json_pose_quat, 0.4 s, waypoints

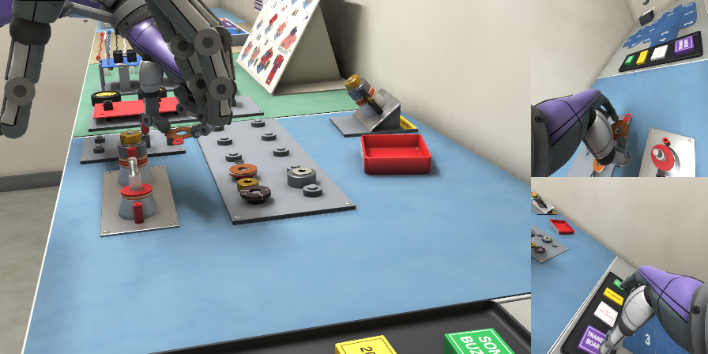R 450 -315 210, 0 0 -100, 100 0 0, 96, tips 15 -12 123, 21 106 124, 4 106 125, -13 107 122. L 516 27 88, 1 0 -100, -71 70 -1, 20, tips 17 -22 107, 17 -70 108, 6 -44 68, -10 -41 61. Base. Camera 457 -709 302, 20 92 -34, 97 -22 -4
{"right": {"position": [0.450, -0.315, 0.210], "rotation": [0.000, -0.707, -0.707, 0.000], "gripper": 0.096, "thumb": [0.015, -0.012, 0.123], "index": [0.021, 0.106, 0.124], "middle": [0.004, 0.106, 0.125], "ring": [-0.013, 0.107, 0.122]}, "left": {"position": [0.516, 0.027, 0.088], "rotation": [0.003, -0.387, 0.922, -0.004], "gripper": 0.020, "thumb": [0.017, -0.022, 0.107], "index": [0.017, -0.070, 0.108], "middle": [0.006, -0.044, 0.068], "ring": [-0.010, -0.041, 0.061]}, "base": [0.000, 0.000, 0.000]}

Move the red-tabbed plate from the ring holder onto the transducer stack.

{"right": {"position": [0.450, -0.316, 0.210]}, "left": {"position": [0.460, 0.035, 0.084], "rotation": [0.003, -0.379, 0.926, -0.001], "gripper": 0.005, "thumb": [0.017, -0.026, 0.106], "index": [0.018, -0.064, 0.106], "middle": [0.006, -0.044, 0.065], "ring": [-0.010, -0.042, 0.058]}}
